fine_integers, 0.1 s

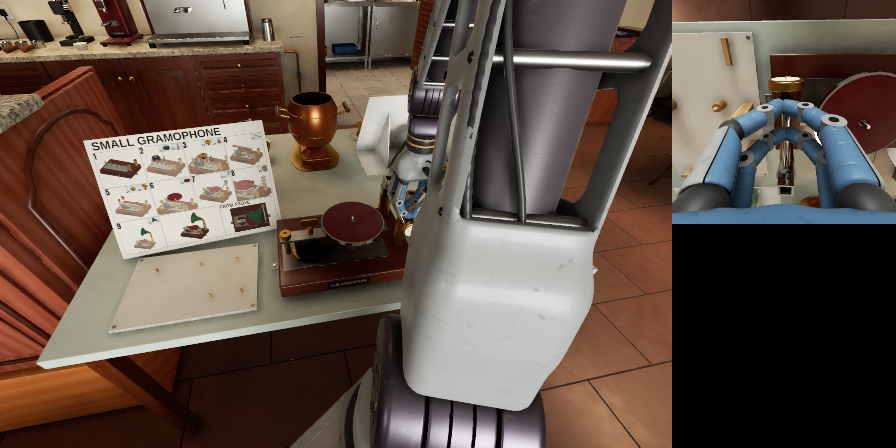R 575 -317 157, -1 1 -100, 49 87 1, 0, tips 19 -5 146, 18 3 144, -18 6 146, -18 -3 146. Base. Head -41 42. Camera 298 136 569, 56 -48 -67, -65 -76 0
57463,-31690,15695,-7960,-30254,-155,0,1895,-549,14595,1842,293,14404,-1842,580,14566,-1842,-289,14560,0,0,0,-7083,7399

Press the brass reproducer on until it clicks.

57537,-31614,14895,-8010,-30312,-198,0,1797,3149,11799,1842,-4308,10305,-1842,-4117,10276,-1842,4403,10160,-5,-8,2,-7081,7400
